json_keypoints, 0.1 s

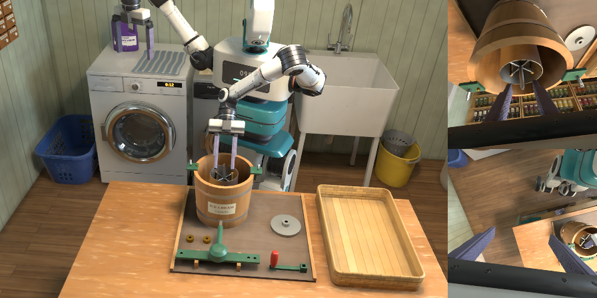R 343 -375 530, 0 0 -100, 0 100 0, 128. L 453 66 229, 63 27 -73, -41 91 -1, 48. Base. Camera 1623 601 1139, -76 -35 -55, -44 90 4
{"right": {"points": [343.6, -375.4, 650.3, 343.5, -449.3, 530.3, 343.5, -301.3, 530.3]}, "left": {"points": [377.5, 33.6, 316.8, 439.3, 97.1, 229.0, 467.0, 34.7, 229.9]}, "base": [0.0, 0.0, 0.000]}

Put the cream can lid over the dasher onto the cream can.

{"right": {"points": [343.4, -374.9, 650.5, 343.3, -448.9, 530.5, 343.3, -300.9, 530.5]}, "left": {"points": [388.3, 48.3, 362.8, 433.4, 105.9, 261.7, 468.7, 47.9, 267.4]}, "base": [-0.2, 0.0, 0.000]}
